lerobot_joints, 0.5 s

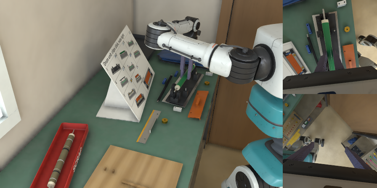R joints -2 114 35 121 -52 103 -136, 290 -331 321, 0 0 -100, 0 -100 0, 128. L joints 94 39 -102 92 93 -81 11, 499 200 75, 0 0 -100, -66 -75 0, 23. Torso joints 362. Base. Camera -620 752 782, 80 -24 -55, -28 -96 1
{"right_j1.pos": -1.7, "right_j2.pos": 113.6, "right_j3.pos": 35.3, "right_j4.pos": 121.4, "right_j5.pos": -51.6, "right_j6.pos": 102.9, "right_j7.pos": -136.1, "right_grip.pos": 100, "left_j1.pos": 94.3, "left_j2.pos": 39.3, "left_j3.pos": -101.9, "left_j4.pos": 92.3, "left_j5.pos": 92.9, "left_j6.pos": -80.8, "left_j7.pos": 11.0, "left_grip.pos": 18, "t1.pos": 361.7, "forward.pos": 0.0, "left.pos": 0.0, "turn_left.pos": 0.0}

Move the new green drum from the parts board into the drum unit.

{"right_j1.pos": -1.7, "right_j2.pos": 113.4, "right_j3.pos": 35.2, "right_j4.pos": 121.7, "right_j5.pos": -51.9, "right_j6.pos": 102.7, "right_j7.pos": -136.0, "right_grip.pos": 100, "left_j1.pos": 92.7, "left_j2.pos": 39.1, "left_j3.pos": -102.3, "left_j4.pos": 92.1, "left_j5.pos": 91.6, "left_j6.pos": -79.4, "left_j7.pos": 11.2, "left_grip.pos": 0, "t1.pos": 364.0, "forward.pos": -0.1, "left.pos": 0.0, "turn_left.pos": 0.0}
